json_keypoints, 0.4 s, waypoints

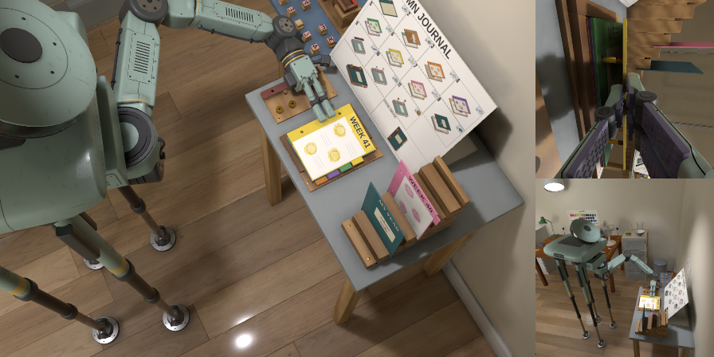R 677 110 826, 25 -95 -19, 5 -18 98, 2. Base. Camera 425 -567 2198, 5 37 -93, 98 -22 -3
{"arm": {"points": [646.9, 224.1, 848.7, 676.7, 112.2, 815.5, 677.8, 108.2, 837.2]}, "base": [0.0, 0.0, 0.000]}

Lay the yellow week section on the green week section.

{"arm": {"points": [646.7, 225.9, 856.5, 676.5, 114.0, 823.5, 677.7, 110.3, 843.1]}, "base": [0.1, 0.0, 0.000]}
